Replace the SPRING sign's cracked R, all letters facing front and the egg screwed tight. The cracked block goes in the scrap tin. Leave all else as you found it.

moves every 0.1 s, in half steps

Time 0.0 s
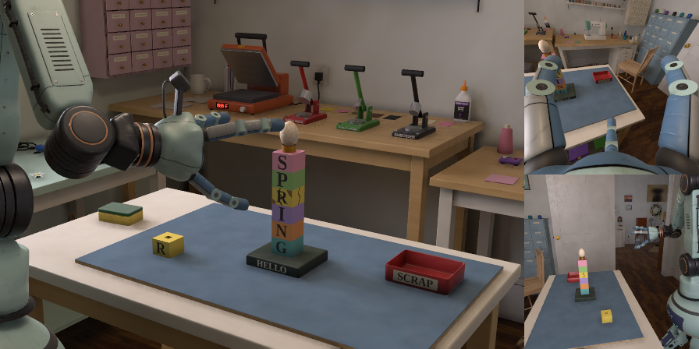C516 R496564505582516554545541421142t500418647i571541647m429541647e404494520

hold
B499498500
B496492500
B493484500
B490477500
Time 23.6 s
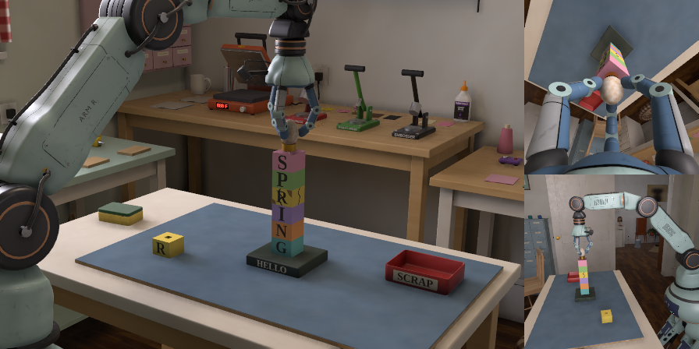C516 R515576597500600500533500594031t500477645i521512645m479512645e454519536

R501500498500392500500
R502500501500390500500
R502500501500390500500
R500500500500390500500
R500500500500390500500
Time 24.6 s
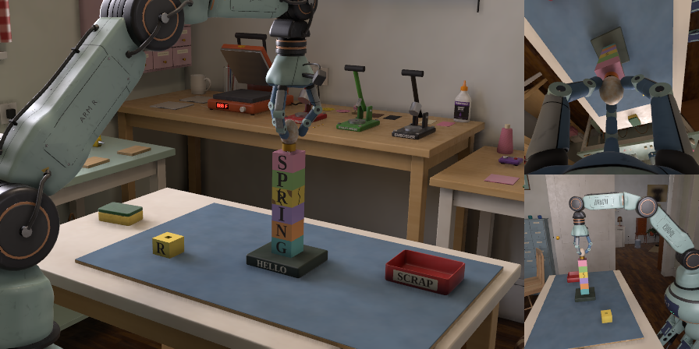C516 R515576597500600500402500482031t500477645i520512645m479512645e455519536

R500500500500400500500
R500500500500438500500
R500500500500478500500
hold
hold
Rt500514494i481490490m519490490
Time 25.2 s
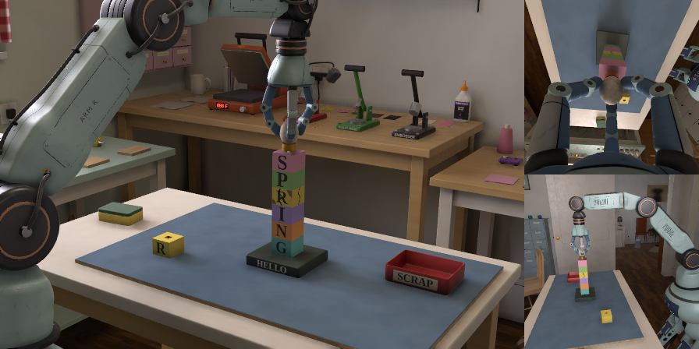C516 R515576597500600500415500447033t500476646i521512646m478512645e455519536

Rt500505498i493497497m507496497
Rt500499500i501500500m499500500
Rt500497500i503501500m498501500
Rt500497500i503502500m497502500
hold
Ri501501500
Rt500498500i502501500
R500500500500508500500t500497501i502501501m499501501
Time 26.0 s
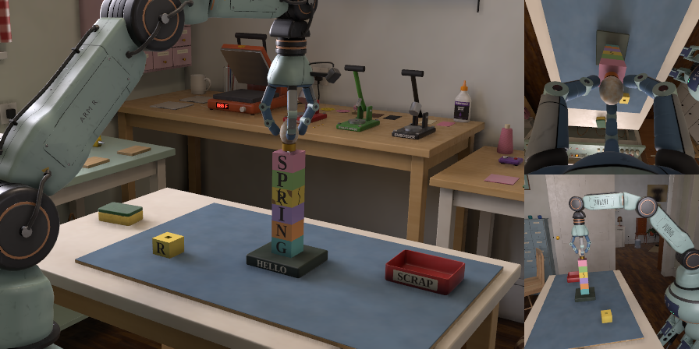C516 R515576597500600500415500447041t500472646i524514646m475514646e455519536

R500500500500546500500m498501501
R500500500500586500500
R500500500500604500500t500499500i501501500
R500500500500608500500
R500500500500610500500
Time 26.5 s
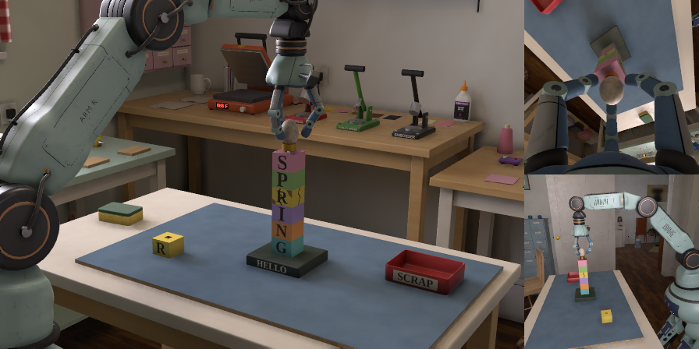C516 R515576597500600500402500519045t500469646i527515646m474515646e455519536

R500500500500612500500
R500500500500610500500
R500500500498608499500
R500500500499610502500
R500500500500608500500
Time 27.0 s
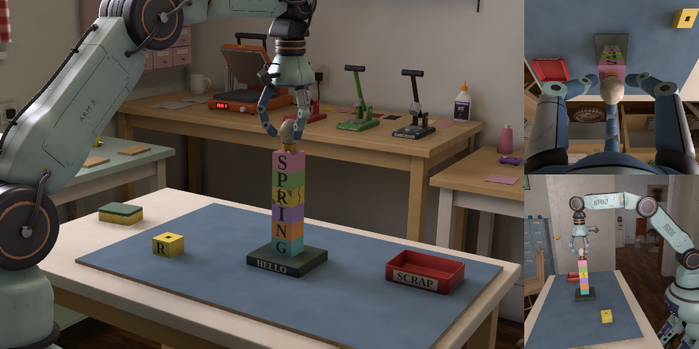C516 R515576597500600500467500594046t500469646i527516646m474515646e454519536

R500500500500610500500
R500500500500610500500
R500500500500610500500
R500500500500610500500
R500500500500608500500
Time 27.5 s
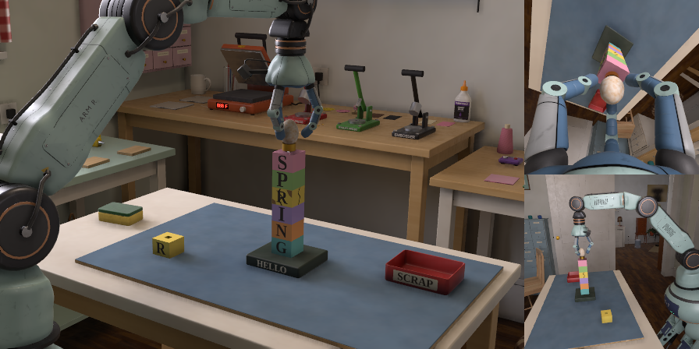C516 R515576597500600500565500576046t500469646i527516646m474515647e454519536

R500500500500610500500
R500500500500608500500
R500500500500608500500
R500500500500610500500
R500500500500610500500
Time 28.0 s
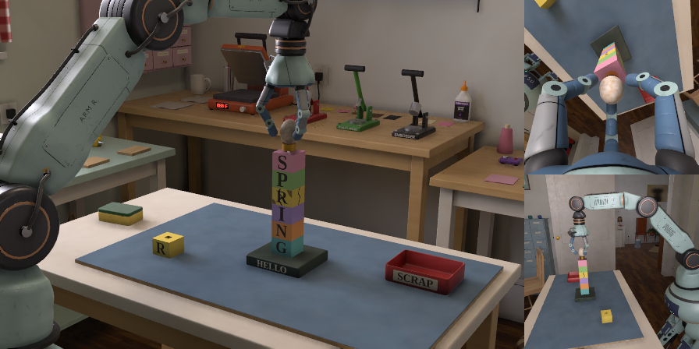C516 R515576597500600500598500482046t500469646i527516646m474515646e454519536

R500500500500610500500
R500500500500610500500
R500500500500608500500
R500500500500610500500
R500500500500610500500
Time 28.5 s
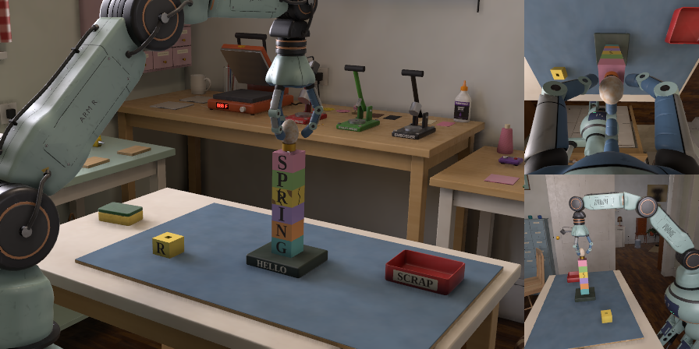C516 R515576597500600500534500406046t500469646i527516646m474515647e455519536

R500500500500610500500
R500500500500608500500
R500500500498602499500
R500500500498564499500
R500500500500522500500
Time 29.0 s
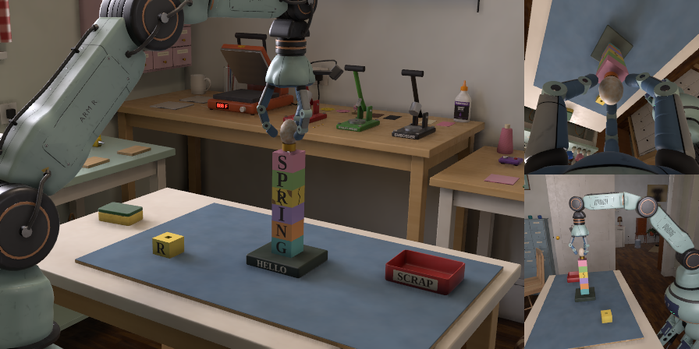C516 R515576597500600500448500415046t500469646i527516646m474515647e454519536

hold
hold
Rt500511500i490494500m509495500
Rt500505499i494496498m506496498
Rt500503500i497498500m503498500
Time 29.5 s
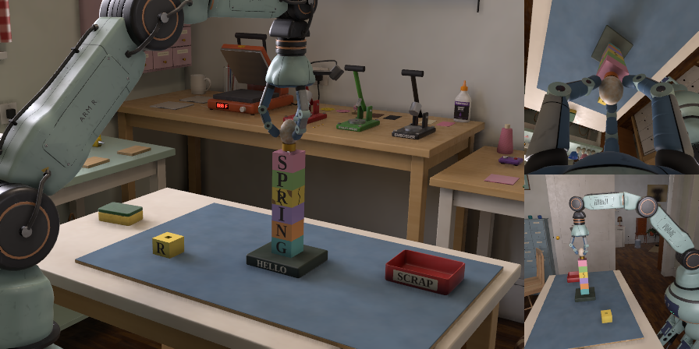C516 R515576597500600500447500415035t500474647i522513646m478513647e454519536

R500500500t500503499i498499499m503498499
Rt500512496i487493495m514492495
Rt500520492i477487489m523487488
Rt500522490i474485485m527485484
Rm526485484
R500498500500476500500t500519492i478487488m523486487
R500498500500436500500t500515494i483490492m519489491
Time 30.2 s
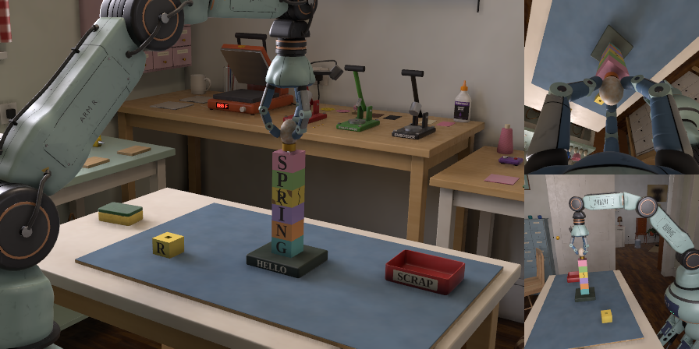C516 R516576597500600500453500412032t500476646i520512646m479512646e455519536

R500498500500408500500i483489491
R500498500500400500500t500516493i482488490m520489489
R500498500500398500500t500518491i479487488m523487487
R500496500502398501500t500520490i477486486m525486485
R500496500502398501500t500521490i476485485m526485484
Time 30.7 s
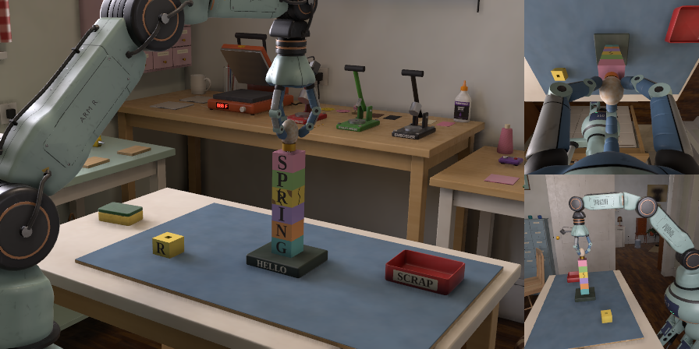C516 R515576597500600500542500409032t500476646i520512646m479512646e455519536

R499496497500398500500
R499496497500400500500
R500496500500398500500
R501494498500398500500
R501494498500398500500
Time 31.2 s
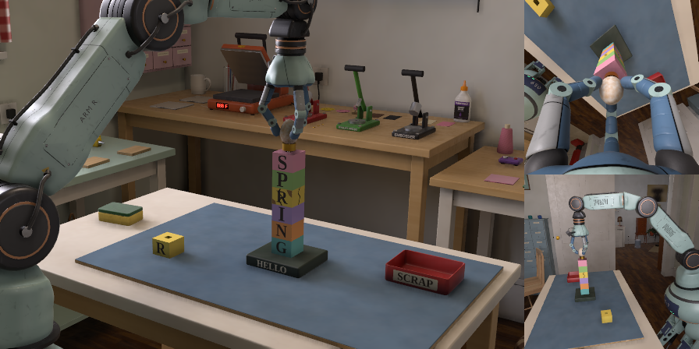C516 R515576597500600500600500493032t500476646i520512646m479512646e454519536

R501494498500398500500
R501494498502398501500
R501494498502398501500
R500498500500398500500
R500500500498398499500
